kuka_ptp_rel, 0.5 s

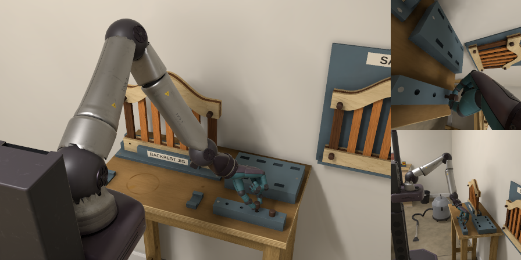R joints -6 64 -32 110 33 -20 -20, 462 -280 866, -24 -47 -85, 89 -46 0, 6, tips 15 30 124, 16 59 125, 6 43 72, -10 40 63, -21 39 57. Torso joints 784. Base. Camera -539 -475 1761, 79 29 -54, 34 -94 -2

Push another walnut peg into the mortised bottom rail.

PTP_REL {A1 -7.26, A2 -7.73, A3 2.55, A4 6.74, A5 9.71, A6 -2.19, A7 8.01}
GRIP(0.0)
SET_thumb({thumb_x 0.1, thumb_y -0.5, thumb_z 0.9})
SET_middle({middle_x 0.1, middle_y 0.3, middle_z -4.3})
SET_ring({ring_x -0.9, ring_y 1.0, ring_z -3.2})
SET_little({little_x -0.4, little_y -0.2, little_z -1.6})
